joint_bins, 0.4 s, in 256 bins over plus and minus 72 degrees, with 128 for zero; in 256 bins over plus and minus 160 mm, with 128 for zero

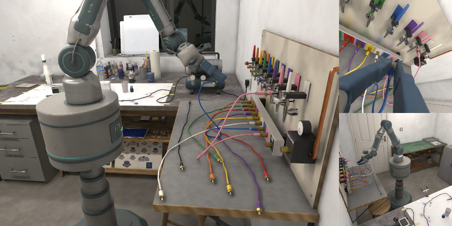R joints -10 22 131 51 -39 126, 615 -15 1112, 78 -35 -51, -13 -90 41, 11. Torso joints 266. Base. Camera 545 -966 1363, -14 91 -38, 99 13 -4

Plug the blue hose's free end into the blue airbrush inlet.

133 138 108 117 144 134 22 128 128 128 128
